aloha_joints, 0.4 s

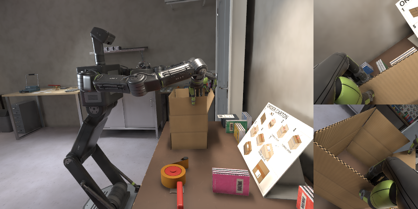R joints 84 18 -61 42 102 -94 -73, 597 -119 285, 0 0 -100, -14 99 0, 3, tips 15 43 123, 21 60 125, 5 60 123, -12 60 120, -28 60 109. L joints 86 20 -71 56 52 -67 37, 720 148 304, 10 0 -99, -99 0 -10, 3, tips 15 -32 123, 21 -50 125, 4 -49 125, -14 -51 123, -29 -51 110. Torso joints 464. Base. Camera 593 -1136 528, -19 95 -23, 98 18 -7
[1.505, 0.346, -1.236, 0.984, 0.909, -1.171, 0.646, 0.03, 0.015, -0.032, 0.123, 0.021, -0.050, 0.125, 0.004, -0.049, 0.125, -0.014, -0.051, 0.123, -0.029, -0.051, 0.110, 1.474, 0.315, -1.071, 0.728, 1.786, -1.636, -1.271, 0.03, 0.015, 0.043, 0.123, 0.021, 0.060, 0.125, 0.005, 0.060, 0.123, -0.012, 0.060, 0.120, -0.028, 0.060, 0.109, 0.464, 0.000, 0.000, 0.000]

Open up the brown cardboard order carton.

[1.502, 0.353, -1.237, 1.005, 0.904, -1.175, 0.660, 0.36, 0.015, -0.022, 0.124, 0.021, -0.069, 0.125, 0.004, -0.069, 0.125, -0.013, -0.067, 0.122, -0.028, -0.070, 0.109, 1.465, 0.319, -1.069, 0.746, 1.781, -1.628, -1.258, 0.32, 0.015, 0.025, 0.124, 0.021, 0.071, 0.125, 0.004, 0.069, 0.125, -0.012, 0.069, 0.121, -0.027, 0.071, 0.109, 0.464, 0.000, 0.000, 0.000]
